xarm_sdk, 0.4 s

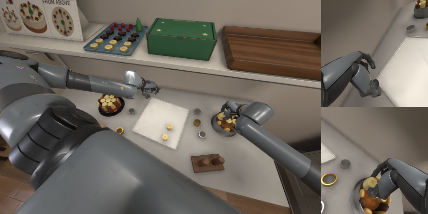R 561 -128 126, 1 -1 -100, 96 28 0, 17, tips 17 22 124, 25 69 125, 6 44 71, -13 40 63. L 490 319 106, 0 -1 -100, -97 26 0, 19, tips 17 -22 108, 26 -71 109, 6 -44 75, -13 -40 67. Base. Head 30 56. Camera 112 35 659, 48 28 -83, 50 -87 0
right.set_servo_cartesian([561.3, -127.8, 126.0, 179.7, 0.4, 106.3])
right.set_gripper_position(155)
right.move_thumb(16.6, 22.2, 123.9)
right.move_index(25.5, 68.6, 125.2)
right.move_middle(5.6, 43.8, 71.2)
right.move_ring(-13.2, 40.3, 63.4)
left.set_servo_cartesian([489.8, 319.3, 106.3, 180.0, -0.4, -105.2])
left.set_gripper_position(169)
left.move_thumb(16.9, -21.8, 107.9)
left.move_index(26.1, -70.7, 108.8)
left.move_middle(5.6, -43.9, 74.9)
left.move_ring(-13.1, -40.3, 66.7)
base.move(0.0, 0.0, 0.0)
head.move(30.1, 55.9)

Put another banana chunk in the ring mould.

right.set_servo_cartesian([570.0, -146.6, 123.1, 179.7, 0.5, 106.3])
right.set_gripper_position(121)
right.move_thumb(16.9, 24.5, 123.8)
right.move_index(25.6, 65.7, 124.3)
right.move_middle(5.6, 43.8, 71.1)
right.move_ring(-13.1, 40.3, 63.9)
left.set_servo_cartesian([489.8, 319.6, 106.3, 180.0, -0.4, -105.2])
left.move_thumb(17.0, -21.7, 107.9)
left.move_index(25.7, -70.8, 108.7)
left.move_middle(5.6, -44.0, 74.3)
left.move_ring(-13.2, -40.3, 66.1)
